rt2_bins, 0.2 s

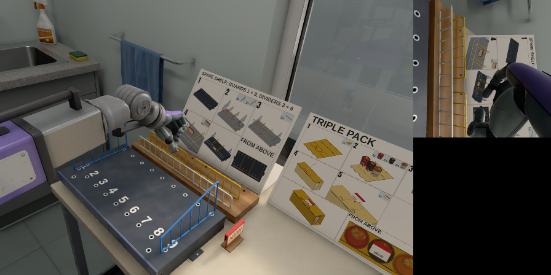R 738 218 1006, 43 -33 -84, 59 81 -1, 7, tips 17 28 104, 18 64 104, 6 36 86, -9 31 78, -18 32 70. Base. Camera 376 -385 1474, 51 68 -53, 82 -56 8

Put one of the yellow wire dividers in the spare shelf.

0 135 148 122 128 127 101 251 128 130 128 128 127 129 128 128 128 128 128 128 128 128 128 128 128 128
